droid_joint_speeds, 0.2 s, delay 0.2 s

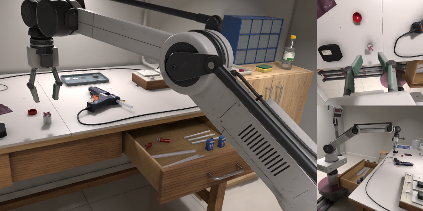R joints -21 56 86 0 90 18, 851 324 218, 0 0 -100, 5 -100 0, 44. Torso joints 69. Camera -51 484 559, 78 -50 -37, -51 -86 7

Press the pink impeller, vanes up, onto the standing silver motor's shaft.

[0.00, -0.03, -0.04, 0.00, 0.00, 0.00, 0.65, 0.000]
